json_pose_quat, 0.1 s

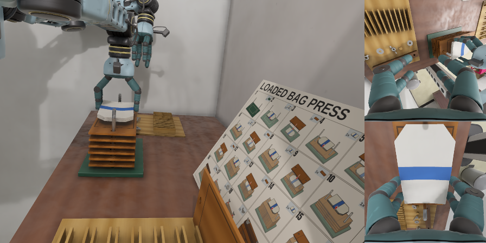R 405 136 150, 0 0 -100, -100 -8 0, 88, tips 19 -52 131, 19 52 131, -19 52 131, -19 -53 131. L 448 357 265, -4 -37 -93, -10 -92 37, 49, tips 19 33 131, 19 -33 131, -19 -33 131, -19 33 131. Base. Camera 517 -639 333, 10 96 -27, 99 -7 10
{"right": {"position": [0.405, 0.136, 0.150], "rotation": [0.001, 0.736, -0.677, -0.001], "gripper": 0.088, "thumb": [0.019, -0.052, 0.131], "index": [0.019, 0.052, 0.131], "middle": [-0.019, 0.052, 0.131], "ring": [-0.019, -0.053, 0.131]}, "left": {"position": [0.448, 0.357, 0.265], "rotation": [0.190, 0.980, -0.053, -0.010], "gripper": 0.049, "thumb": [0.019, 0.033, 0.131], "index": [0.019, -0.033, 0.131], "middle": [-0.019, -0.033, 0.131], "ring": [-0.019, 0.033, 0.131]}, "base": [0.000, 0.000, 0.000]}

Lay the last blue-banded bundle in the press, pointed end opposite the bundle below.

{"right": {"position": [0.404, 0.133, 0.141], "rotation": [0.002, 0.735, -0.678, -0.001], "gripper": 0.073, "thumb": [0.019, -0.049, 0.132], "index": [0.019, 0.043, 0.132], "middle": [-0.019, 0.044, 0.132], "ring": [-0.019, -0.044, 0.132]}, "left": {"gripper": 0.050, "ring": [-0.019, 0.034, 0.131]}}
